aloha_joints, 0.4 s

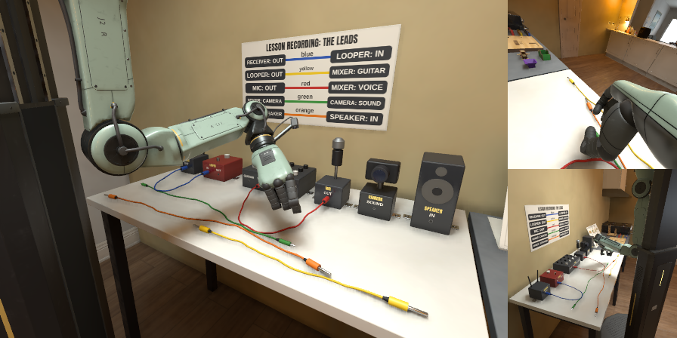R joints -28 -9 110 -43 -107 129, 436 6 92, 39 -8 -92, -23 -97 -1, 17, tips 22 32 129, 23 82 131, 8 53 87, -14 49 79. Torso joints 741. Base. Camera 217 -553 375, 19 94 -30, 98 -20 -1
[-0.493, -0.158, 1.922, -0.756, -1.872, 2.247, 0.15, 0.022, 0.032, 0.129, 0.023, 0.082, 0.131, 0.008, 0.053, 0.087, -0.014, 0.049, 0.079, 0.741, 0.000, 0.000, 0.000]

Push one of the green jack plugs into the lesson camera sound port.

[-0.556, -0.164, 1.764, -0.723, -1.860, 2.498, 0.18, 0.022, 0.029, 0.129, 0.022, 0.084, 0.131, 0.007, 0.053, 0.090, -0.014, 0.049, 0.079, 0.742, 0.000, 0.000, 0.000]
